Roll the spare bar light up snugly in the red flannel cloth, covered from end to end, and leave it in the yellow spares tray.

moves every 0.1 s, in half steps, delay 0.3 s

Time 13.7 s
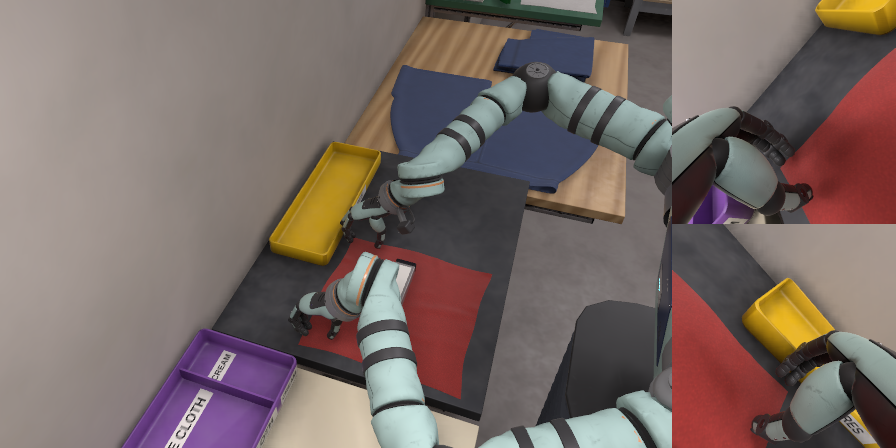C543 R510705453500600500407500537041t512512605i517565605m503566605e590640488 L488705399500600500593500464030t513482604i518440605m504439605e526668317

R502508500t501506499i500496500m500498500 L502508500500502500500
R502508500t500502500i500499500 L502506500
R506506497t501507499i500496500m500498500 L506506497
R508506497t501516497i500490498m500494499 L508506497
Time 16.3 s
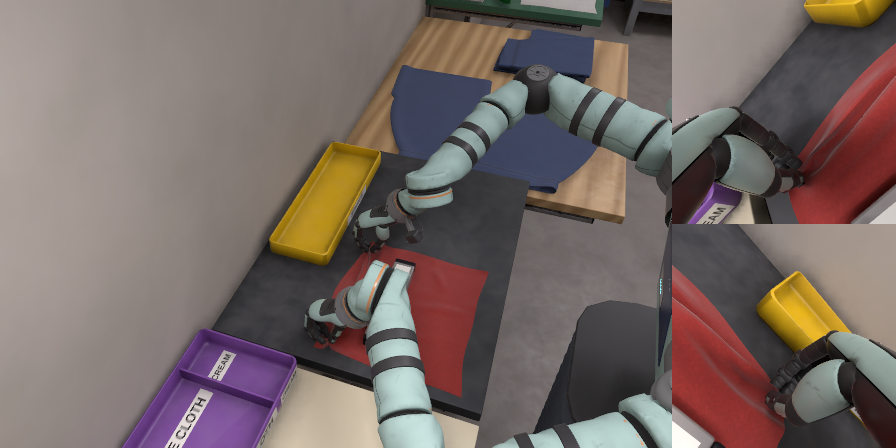C543 R513708451499600500407499537001t514535602i517547603m503549604e590642489 L492707398500600500593500463000t512468605i518457606m504454605e527670316

Lt501490498i499506498m500503499
Lt501485496i499509497m500503498
Lt502481494i498511495m500503497
R502506500 Lm501505497
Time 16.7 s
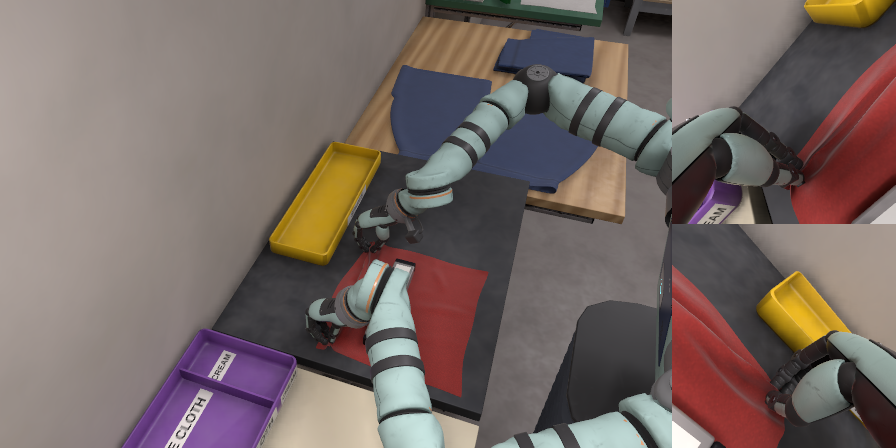C543 R513708451499600500407499537000t514535602i517547603m503548604e590642489 L492707398500600500593500463000t512467606i518457606m503459606e527670316

hold
R502500498 L500500498
R504490498 L504490498
R506478495e504498504 L506480499
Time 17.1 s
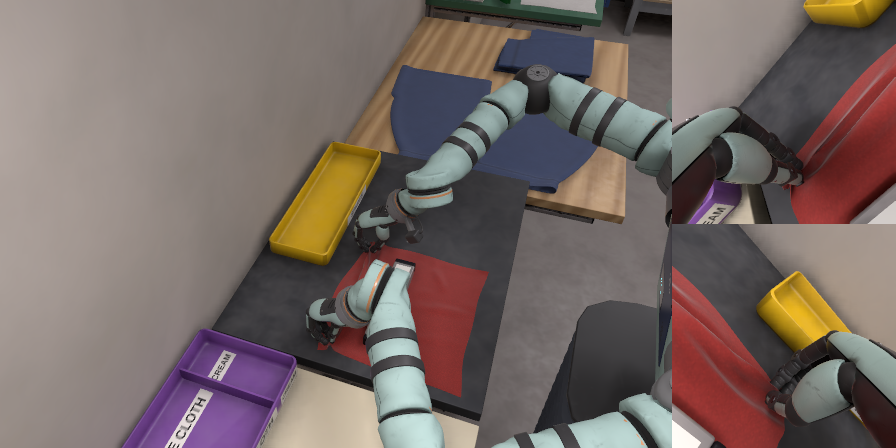C543 R513708451499600500407499537000t514535602i517547603m503548604e590642489 L492707398500600500593500463000t511466606i517458605m503459606e527670316

R510470495i500497499m500499500e504492502 L510472499
R514470495 L514468497
R514472495 L514470495
R510480497t500503499 L510480497
